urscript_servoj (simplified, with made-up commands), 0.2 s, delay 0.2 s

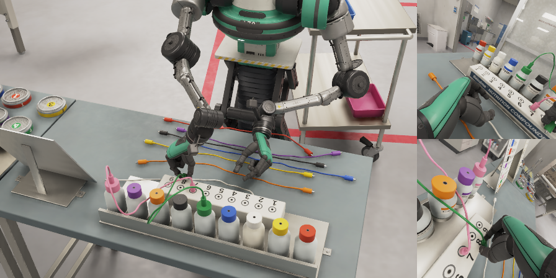R joints 70 -5 -62 39 28 -105 121, 588 -61 80, 0 14 -99, 7 -99 -14, 3, tips 15 33 125, 16 58 126, 6 44 74, -10 40 66, -21 39 59. L joints 9 29 -44 111 -33 -59 139, 510 92 59, 70 -50 -51, -58 -81 0, 14, tips 15 -27 125, 15 -68 126, 6 -43 74, -10 -40 66, -22 -39 59. Torso joints 335. Base. Camera 1528 374 1072, -72 -27 -64, -33 94 -3
right: servoj([1.2163, -0.0847, -1.0853, 0.6806, 0.4958, -1.8340, 2.1196])
right: rq_move(246)
right: set_thumb([0.015, 0.033, 0.125])
right: set_index([0.016, 0.058, 0.126])
right: set_middle([0.006, 0.044, 0.074])
right: set_ring([-0.010, 0.040, 0.066])
right: set_little([-0.021, 0.039, 0.059])
left: servoj([0.1624, 0.5030, -0.7640, 1.9295, -0.5836, -1.0288, 2.4320])
left: rq_move(218)
left: set_thumb([0.015, -0.027, 0.125])
left: set_index([0.015, -0.068, 0.126])
left: set_middle([0.006, -0.043, 0.074])
left: set_ring([-0.010, -0.040, 0.066])
left: set_little([-0.022, -0.039, 0.059])
set_torso([0.335])
set_base([0.000, 0.000, 0.0000])

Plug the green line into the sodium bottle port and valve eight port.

right: servoj([1.2371, -0.0725, -1.1267, 0.6927, 0.5479, -1.8387, 2.1331])
right: rq_move(255)
right: set_thumb([0.016, 0.048, 0.119])
right: set_index([0.018, 0.045, 0.121])
right: set_middle([0.006, 0.044, 0.070])
right: set_ring([-0.010, 0.040, 0.061])
right: set_little([-0.020, 0.040, 0.054])
left: set_thumb([0.015, -0.026, 0.125])
left: set_index([0.015, -0.067, 0.126])
left: set_little([-0.021, -0.039, 0.058])
